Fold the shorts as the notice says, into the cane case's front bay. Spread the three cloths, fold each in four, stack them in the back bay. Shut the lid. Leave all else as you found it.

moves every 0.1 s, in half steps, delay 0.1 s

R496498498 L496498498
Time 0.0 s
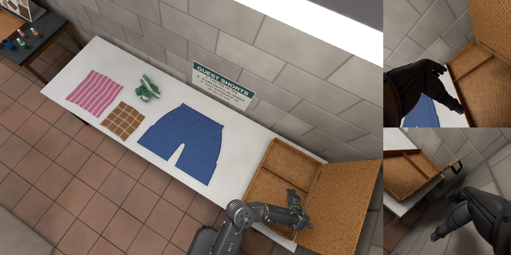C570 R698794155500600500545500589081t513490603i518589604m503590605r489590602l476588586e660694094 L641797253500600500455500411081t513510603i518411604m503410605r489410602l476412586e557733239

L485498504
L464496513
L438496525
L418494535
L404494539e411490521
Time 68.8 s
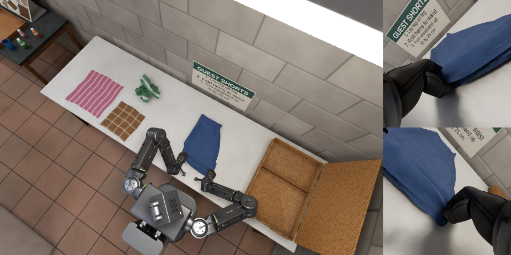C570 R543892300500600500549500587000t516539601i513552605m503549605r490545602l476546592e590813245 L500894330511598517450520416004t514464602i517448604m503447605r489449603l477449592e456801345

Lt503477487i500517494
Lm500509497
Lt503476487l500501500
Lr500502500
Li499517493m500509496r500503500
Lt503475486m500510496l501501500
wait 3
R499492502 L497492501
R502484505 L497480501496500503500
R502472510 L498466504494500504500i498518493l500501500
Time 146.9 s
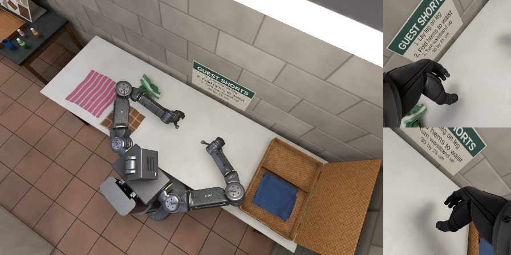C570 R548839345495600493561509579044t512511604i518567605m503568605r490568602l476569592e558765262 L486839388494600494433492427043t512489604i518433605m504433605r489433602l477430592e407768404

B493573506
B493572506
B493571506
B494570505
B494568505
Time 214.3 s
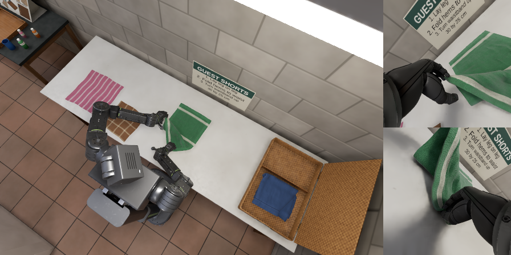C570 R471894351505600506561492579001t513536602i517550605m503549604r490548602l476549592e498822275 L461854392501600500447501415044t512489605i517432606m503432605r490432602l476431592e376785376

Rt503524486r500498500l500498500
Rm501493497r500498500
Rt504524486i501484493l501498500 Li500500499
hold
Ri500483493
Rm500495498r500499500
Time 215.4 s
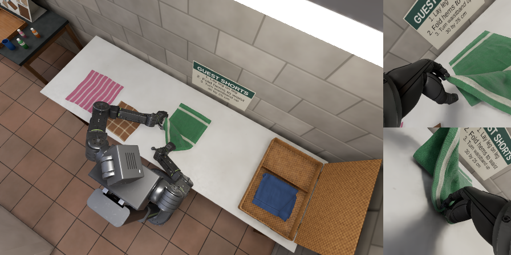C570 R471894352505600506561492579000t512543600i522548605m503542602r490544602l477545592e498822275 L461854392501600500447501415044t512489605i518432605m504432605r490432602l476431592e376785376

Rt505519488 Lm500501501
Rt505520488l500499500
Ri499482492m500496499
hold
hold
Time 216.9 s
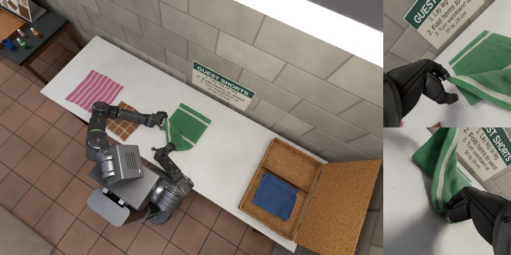C570 R472892351506600507560491580000t510543600i515549605m503543603r490542602l477544592e500822274 L460855391501600500447501415044t512489605i518432606m503432605r490432602l476431592e375785376

R521456468510482494500 L468516453
R523464467510482494500 L466518452
R522474469507480495500 L468520453i500501500
R523482467505482498500 L467522454499500502500m501500500e481506488
R521486466503484499500 L470524454e486508488
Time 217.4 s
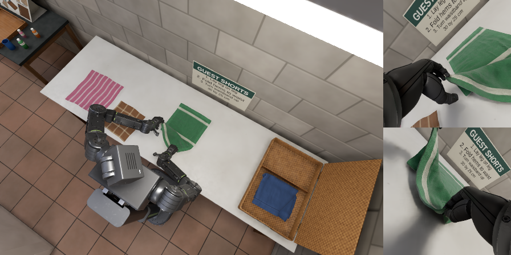C570 R476884345509598515548483586000t510543600i515548605m503543603r490542602l477543592e511820266 L453858382501600501447501415044t512489605i518432605m503432605r490432602l476431592e370787372

R521488466502484501500 L471526454e486510488
R521488466503484499500 L471528454e486514484
R520490465503484499500 L470530454e484514483
R518492464503484499500m501495498 L471530454
R518494464502482501500i501482492r500499500 L471532454
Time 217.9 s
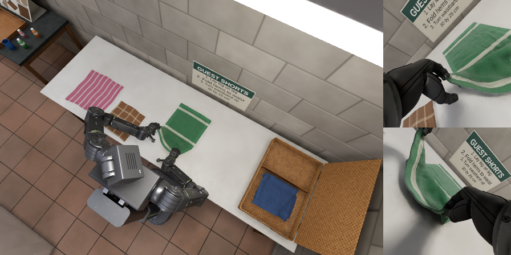C570 R481881338507598518537481591000t510543600i515548605m503543603r490542602l477543592e520816259 L446864372500600500447500415044t512489605i518432605m504432605r490432602l476431592e366789369

R518494464503482499500 L470532456i499501500m499500500
R517496466503484499500 L470534456
R514496467501484498500t505521487 L472534457
R512498468500484500500 L472534457
R510500471502484501500 L472534457
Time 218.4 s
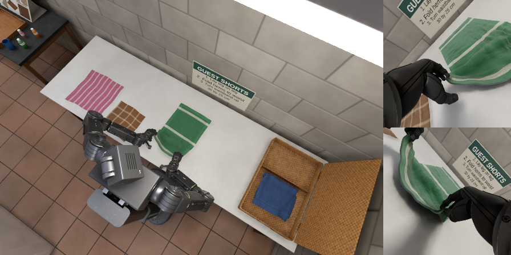C570 R484880331506598520525479594000t512544600i523548606m503542603r490541602l477543592e528812252 L440871363500600500447500415043t512489605i517433605m503433605r490432602l476431592e363793365

R507506472502486501500 L471534459497500501500e496512487
R506512474503486499500m501495498 L473536460496500503500i500500501
R506516474503488499500l500499500 L474536462496500504500m501499501
R506520474503486499500e510490489 L473538460494500504500
R503522472503486499500e507492490 L473538460
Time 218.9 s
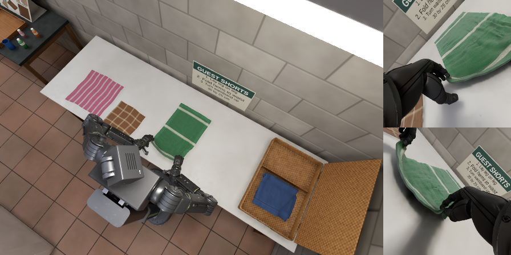C570 R486882325504598522515478596000t512544600i523548606m504542603r490541602l477543592e531809248 L434879355499600498447498416044t512489605i517432606m503432605r490432602l476431592e362796361

R501524471503486499500e505494489 L473538460495500502500i500500499
R497526470502488501500e500498487 L474536458496500503500
R494528468504488502500e496500485 L474534458494500504500m500500499
R493528465504488500500 L475530461494500504500
R491524469 L477526466494500504500
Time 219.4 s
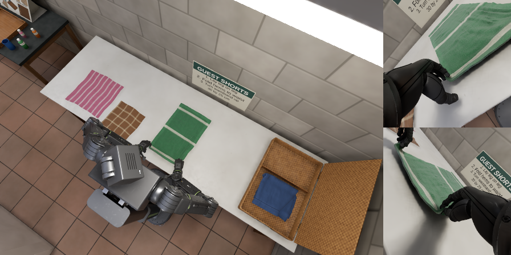C570 R486887319501597524505476597000t513544600i523548606m504542603r490541602l477542592e532808245 L428887346497600495447494416044t512489605i518432605m504432606r490432602l476431592e361800357

R491518473503494499500 L483518471496500504500i499501500
R493510483
L496504491
hold
Li500502500
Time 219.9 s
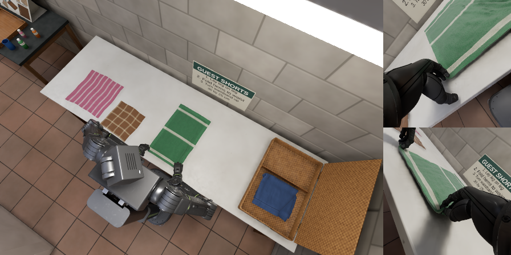C570 R485891314500597526501474597000t513544600i523548606m504542603r490541602l477542592e531809243 L425891341494599492447490416044t512489605i517432605m503433605r490432602l476431592e361802355

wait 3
L493498501m501499501
L488498505i499502500
L479496510
L476496513m500499500
L473494513
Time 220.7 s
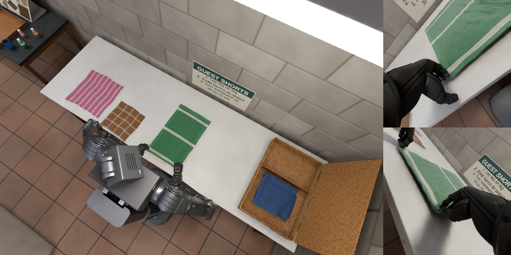C570 R485891314500597526501474597000t513544600i523548606m504542603r490541602l477542592e531809243 L423891342494599492447490416044t512489605i518432605m504433606r490432602l476431592e360801355

L472492515
L475490514
L476488513i501499500
L479488510m500501500
L485490508
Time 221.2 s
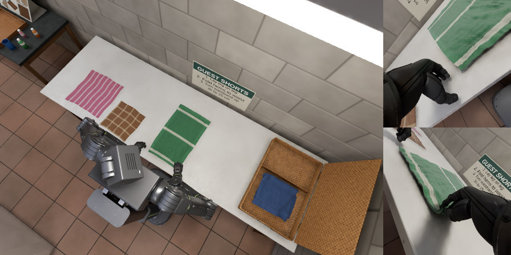C570 R485891314500597526501474597000t513544600i523548606m504542603r490541602l477542592e531809243 L418889345494599492447490416043t512489605i517434605m504432605r490432602l476431592e355796356

L491494504
hold
hold
hold
R504500496
R509500491l500501500
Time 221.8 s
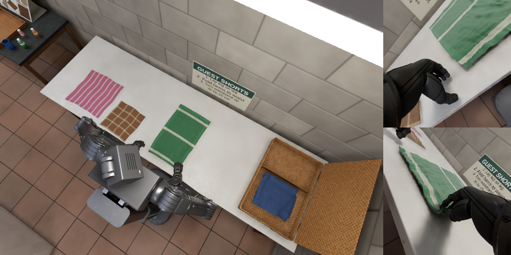C570 R485891314500597526501474597000t513544600i523548606m504542603r490541602l477542592e531809243 L416888347494599492447490416043t512489605i518433605m504433606r490432602l476431592e353794357

R509498491t502508495i494489495m500502500r499506501l499506501
R506496492t500484503i495505499m499513501r499515501l498516501
R503496495t500469504i497516500m500523502r500524500l499524500
R501496494t502466505i499519500m500519502r501518500l500518500
R498498495t502471501i497517499m500517501r501510499l501510499
